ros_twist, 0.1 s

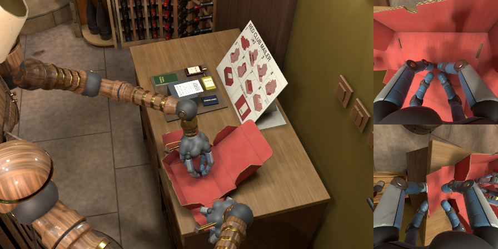R 616 -221 859, 1 46 -89, 71 62 33, 52, tips 0 -38 176, 33 0 175, 0 33 175, -35 -1 176. L 646 17 827, 3 -39 -92, -69 66 -30, 21, tips 0 20 178, 21 0 178, 0 -20 179, -21 0 179. Base. Camera 223 -901 2329, 24 59 -77, 93 -38 0

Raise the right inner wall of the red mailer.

right_twist: {linear: {x: 0.000, y: 0.000, z: 0.000}, angular: {x: 0.00, y: 0.00, z: 0.00}}
right_gripper: {position: 0.055}
right_thumb: {thumb_x: 0.000, thumb_y: 0.000, thumb_z: 0.000}
right_index: {index_x: 0.013, index_y: 0.000, index_z: 0.008}
right_middle: {middle_x: 0.000, middle_y: 0.013, middle_z: 0.008}
right_ring: {ring_x: -0.015, ring_y: 0.001, ring_z: -0.001}
left_twist: {linear: {x: 0.000, y: 0.000, z: 0.000}, angular: {x: 0.00, y: 0.00, z: 0.00}}
left_gripper: {position: 0.036}
left_thumb: {thumb_x: 0.000, thumb_y: 0.000, thumb_z: 0.000}
left_index: {index_x: 0.000, index_y: 0.000, index_z: 0.000}
left_middle: {middle_x: 0.000, middle_y: 0.000, middle_z: 0.000}
left_ring: {ring_x: 0.000, ring_y: 0.000, ring_z: 0.000}
cmd_vel: {linear: {x: 0.000, y: 0.000}, angular: {z: 0.00}}
